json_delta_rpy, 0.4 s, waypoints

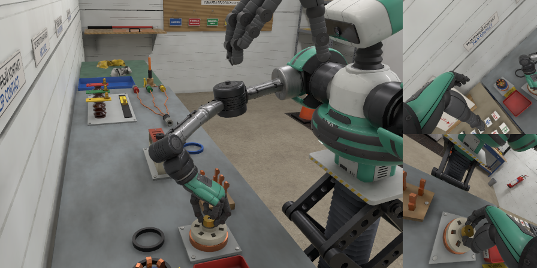R 469 43 70, 0 0 -100, -93 36 0, 23, tips 15 28 124, 24 66 125, 6 66 125, -10 40 61, -21 40 55. L 480 317 526, -1 -1 -100, -98 17 0, 96, tips 15 12 123, 21 -106 124, 4 -106 125, -13 -107 122, -28 -104 102. Base. Camera 700 700 591, -28 -88 -39, -96 29 2

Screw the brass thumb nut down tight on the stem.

{"right": {"position": {"x": 0.9, "y": -0.4, "z": -0.4}, "rotation": {"roll": 0.2, "pitch": 0.0, "yaw": -37.5}, "grip": 0.08, "thumb": {"thumb_x": 1.8, "thumb_y": 21.9, "thumb_z": -6.9}, "index": {"index_x": -1.7, "index_y": -10.1, "index_z": -3.0}, "middle": {"middle_x": 0.1, "middle_y": -10.2, "middle_z": -4.1}, "ring": {"ring_x": 0.0, "ring_y": 0.0, "ring_z": -3.0}, "little": {"little_x": -0.3, "little_y": 0.9, "little_z": -3.3}}, "left": {"position": {"x": 0.0, "y": -0.4, "z": 0.1}}}
